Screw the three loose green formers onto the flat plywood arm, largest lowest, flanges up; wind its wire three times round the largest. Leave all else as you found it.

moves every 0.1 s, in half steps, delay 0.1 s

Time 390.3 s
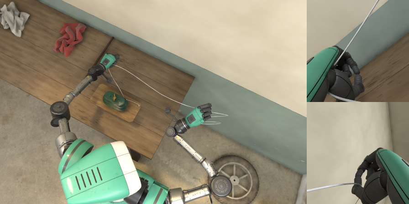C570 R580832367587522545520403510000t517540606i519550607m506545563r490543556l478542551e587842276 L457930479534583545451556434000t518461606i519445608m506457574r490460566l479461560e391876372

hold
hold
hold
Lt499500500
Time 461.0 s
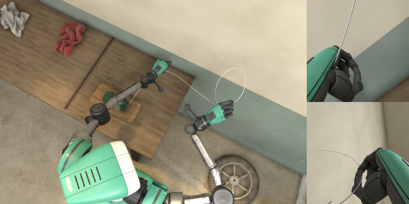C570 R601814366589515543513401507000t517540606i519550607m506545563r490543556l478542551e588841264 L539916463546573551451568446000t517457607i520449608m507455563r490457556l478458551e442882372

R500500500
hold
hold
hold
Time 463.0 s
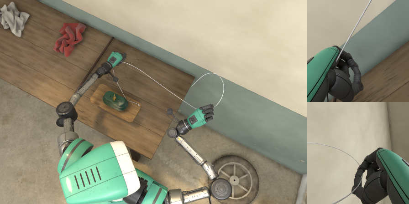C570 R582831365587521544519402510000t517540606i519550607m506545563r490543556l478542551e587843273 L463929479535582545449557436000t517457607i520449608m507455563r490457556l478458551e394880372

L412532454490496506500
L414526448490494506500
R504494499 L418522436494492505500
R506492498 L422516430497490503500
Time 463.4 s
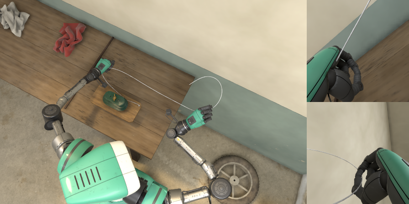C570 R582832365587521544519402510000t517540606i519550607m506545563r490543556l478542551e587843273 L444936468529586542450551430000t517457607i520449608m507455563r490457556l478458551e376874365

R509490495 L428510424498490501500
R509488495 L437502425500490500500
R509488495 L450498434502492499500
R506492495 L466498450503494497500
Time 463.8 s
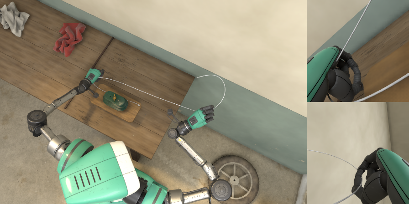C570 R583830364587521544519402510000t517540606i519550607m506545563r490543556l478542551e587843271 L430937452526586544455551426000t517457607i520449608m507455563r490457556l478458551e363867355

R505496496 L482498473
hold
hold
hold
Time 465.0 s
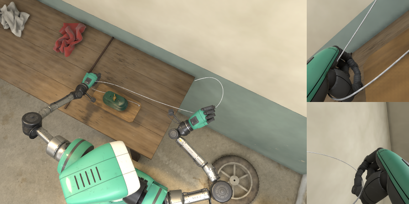C570 R584829364587521544519402510000t517540606i519550607m506545563r490543556l478542551e588843271 L428937449526586545457552426000t517457607i520449608m507455563r490457556l478458551e360865353

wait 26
R501498502 L499498498
R502494509 L492490491506498498500
R505488514 L487480482510496494500
R507482520500498500500 L482472470516494491500
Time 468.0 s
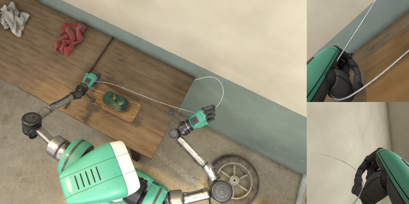C570 R584829365587521544519402510000t517540606i519550607m506545563r490543556l478542551e587843272 L427935448526584547458554427000t517457607i520449608m507455563r490457556l478458551e359862352

R510480526 L480466465522492489500
R508482525 L482468468519494489500
R506486519500498500500 L486476475513496491500
R502492511 L491486487509498495500
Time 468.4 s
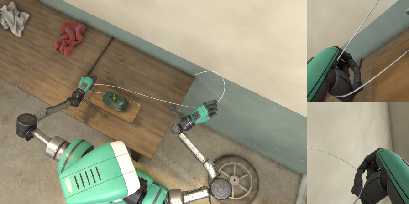C570 R586825370587521545519402510000t517540606i519550607m506545563r490543556l478542551e587842274 L423929442530575559466566433000t517457607i520449608m507455563r490457556l478458551e356856348

hold
R500498500
hold
hold
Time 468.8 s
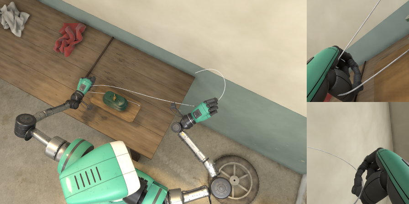C570 R586824371586521545519402510000t517540606i519550607m506545563r490543556l478542551e587842275 L423928441530573561468568434000t517457607i520449608m507455563r490457556l478458551e356856348

hold
hold
hold
hold
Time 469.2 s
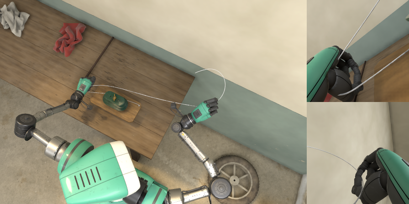C570 R586824371586521545519402510000t517540606i519550607m506545563r490543556l478542551e587842275 L423928441530573561468568434000t517457607i520449608m507455563r490457556l478458551e356856348

hold
hold
hold
hold
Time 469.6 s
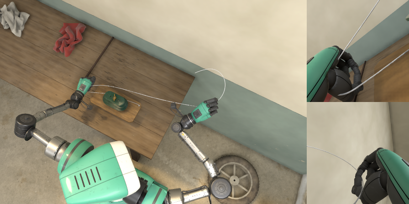C570 R586824371586521545519402510000t517540606i519550607m506545563r490543556l478542551e587842275 L423928441530573561468568434000t517457607i520449608m507455563r490457556l478458551e356856348

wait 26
Lt503484489i502514492
Lt513481493i500502500m500502507r500500501
Lt529470490i497464514m499497536r500505516l502503505
Lt538460483i502427503m497458561r497488551l500500531
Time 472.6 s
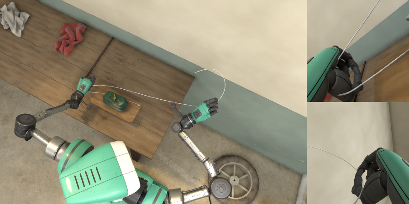C570 R586824371586521545519402510000t517540606i519550607m506545563r490543556l478542551e587842275 L423928441530573561468568434000t522455609i519445611m507457567r490458557l478458551e356856348

Lt530459476i505420486m495401539r493438561l491468552
Lt513466474i508449480m495399504r491395524l480423533
Lt502477480i506481487m503438481r495410489l481420502
Lt498488487i504493493
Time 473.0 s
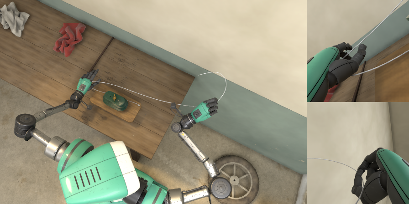C570 R586824371586521545519402510000t517540606i519550607m506545563r490543556l478542551e587842275 L422928441530573561468568435028t561404581i524363604m501360614r482380616l465408605e356856348

Lt495495496i502494494m503492492r500489490l499485487
Lt496497498i502495494m501494494r500497497l501496495
Lt496498501i501497496
Lt497500502i501497496
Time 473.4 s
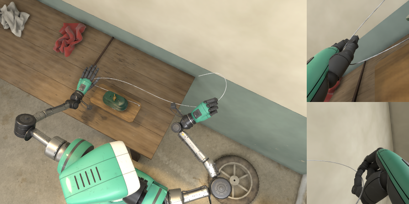C570 R586824371586521545519402510000t517540606i519550607m506545563r490543556l478542551e587842275 L422928441530573561468568435029t557396573i527357597m504348603r482356598l460378586e356856348

L494486502t497500503i501497496
L485466508i501497495
L474442507i500499497
L462422502t499500500i500501501e492424478
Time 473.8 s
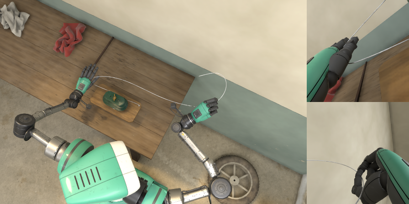C570 R586824371586521545519402510000t517540606i519550607m506545563r490543556l478542551e587842274 L420923442530573561468568434031t555397576i528354594m504347602r482355597l461378585e355850346

R498514504500498503500 L453412486t500500499i499502503e495406470
R498534510498496504500 L450414467
R497560518495494507500e499512508 L450422461t498499499
R494580527494492508500e498518515 L454434463t497498499i500501501
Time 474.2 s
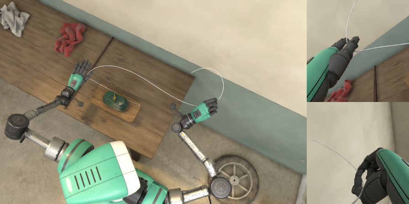C570 R586830373585524547521403511000t517540606i519550607m506545563r490543556l478542551e587844276 L410905438530573562467568435031t557398575i527356596m504347602r482355597l461378585e354830338

R494594532492492509500e499528517 L462450469
R495600534492490509500e496530520 L472462477t499499499
R495604534494490511500e496532520 L485478486
R495602534494490511500e494532521 L495490494t501500500
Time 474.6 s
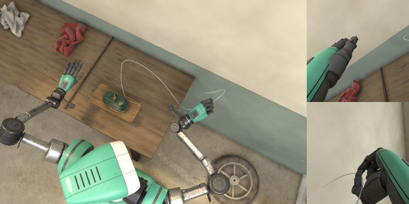C570 R585850380580532551526405518000t517540606i519550607m506545563r490543556l478542551e586850280 L403896432530573562468568435029t554396574i527357597m504347602r482355597l461378585e356820331

R493604535491490511500e493532522
R495602534491490511500e492532521
R494600532494490511500e492534518
R495600531494490511500e489534521 Lt501500500
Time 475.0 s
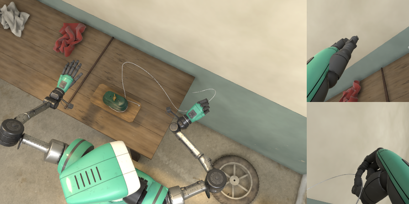C570 R583873387573541554532409525000t517540606i519550607m506545563r490543556l478542551e584857284 L403895431530573561468568434029t556396574i527357597m504347602r482355597l461378585e356820331

R494592529492490509500e489530521
R495580525494490508500e489526518
R497564521495492507500 Lt499500500
R498544515497496505500
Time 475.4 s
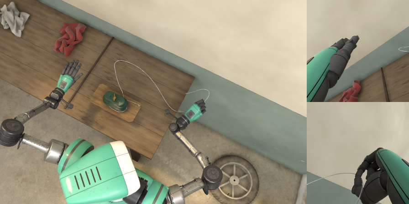C570 R582892393567548557536412532000t517540606i519550607m506545563r490543556l478542551e582863288 L403895431530573561468568434029t557397574i527357597m504347602r482355597l461378585e356820331

R498528507498498504500
hold
Lt498499500
R500498500 Lt501500500
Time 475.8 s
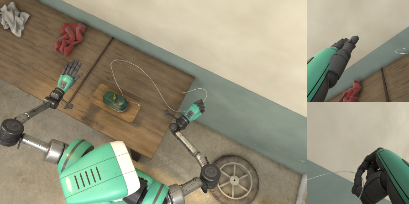C570 R582897395565550558538413533000t517540606i519550607m506545563r490543556l478542551e581865289 L403895431530573561468568434029t556396574i527357597m504347602r482355597l461378585e356820331

Lt501500500
Lt501500500
hold
Lt501500500
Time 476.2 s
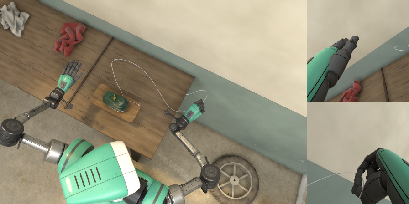C570 R582897395565550558538413533000t517540606i519550607m506545563r490543556l478542551e581865289 L403895431530573561468568434029t556396574i527357597m504347602r482355597l461378585e356820331

hold
hold
Lt499500500
hold
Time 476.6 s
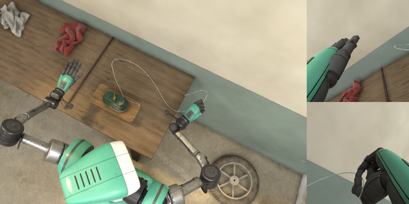C570 R582897395565550558538413533000t517540606i519550607m506545563r490543556l478542551e581864289 L403895431530573561468568434030t558397574i527357597m504347602r482355597l461378585e356820331

hold
hold
Lt497499500
Lt499500500
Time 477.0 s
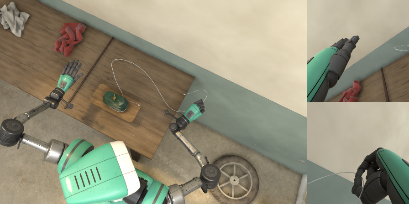C570 R582897395565550558538413533000t517540606i519550607m506545563r490543556l478542551e581864289 L403895431530573561468568434029t557397574i527357597m504347602r482355597l461378585e356820331

Lt501500500
Lt501500500
hold
hold
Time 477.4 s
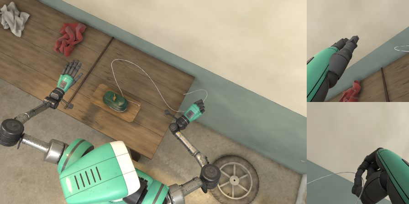C570 R582897395565550558538413533000t517540606i519550607m506545563r490543556l478542551e581864289 L403895431530573561468568434029t556396574i527357597m504347602r482355597l461378585e356820331

hold
R481504514500496500500
R458508528500490500500
R438514544502484499500e476508540
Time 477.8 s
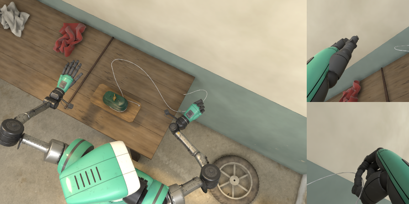C570 R579898397563550559537413534000t517540606i519550607m506545563r490543556l478542551e580866291 L403895431530573561468568435029t556396574i527357597m504347602r482355597l461378585e356820331

R426518555502482499500e467510550
R415520561502480499500e461514556
R412524561502478499500e458518553
R411526559502476499500e456518549
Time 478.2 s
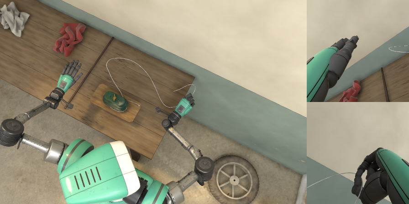C570 R562901409555549567531413538000t517540606i519550607m506545563r490543556l478542551e572868303 L403895431530573561468568434029t556396574i527357597m504347602r482355597l461378585e356820331

R411526559502476499500e453518544
R411528556502474499500e451518541
R414530554502474499500e451518538
R425528547500476500500e454516532
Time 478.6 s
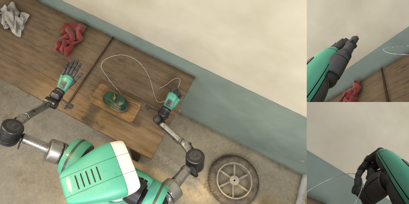C570 R543907422543548577523412542000t517540606i519550607m506545563r490543556l478542551e561872312 L403895431530573561468568435029t556396574i527357597m504347602r482355597l461378585e356820331

R436524540500480500500e459514526
R453516531502484499500e468510518
R467514521500488500500e476508513
R484506512
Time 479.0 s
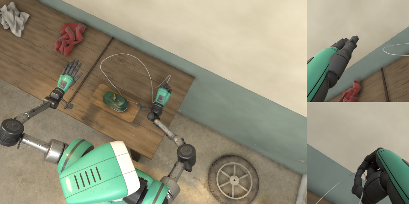C570 R530912430532547582517412544000t517540606i519550607m506545563r490543556l478542551e554875316 L403895431530573561468568434029t556396574i527357597m504347602r482355597l461378585e356820331

R494502502
hold
hold
hold
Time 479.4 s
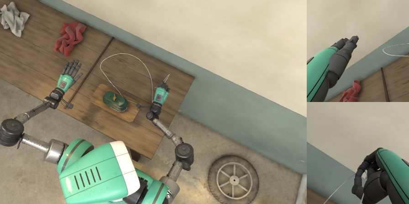C570 R529913431531547582517412544000t517540606i519550607m506545563r490543556l478542551e553875317 L403895431530573561468568434029t556396574i527357597m504347602r482355597l461378585e356820331

hold
hold
hold
hold
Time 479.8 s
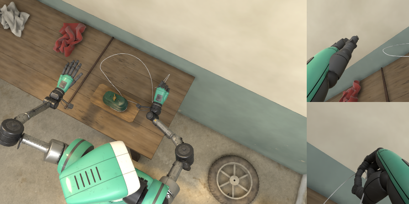C570 R529913431531547582517412544000t517540606i519550607m506545563r490543556l478542551e553875317 L403895431530573561468568434029t556396574i527357597m504347602r482355597l461378585e356820331

Rt501505499i500496501m500499502
Rt502492511i497512514m499497516r500494506l501498502
Rt499472519i498534520m498513547r500497534l504493519
Rt496455515i501550513m497545558r497529562l501505545
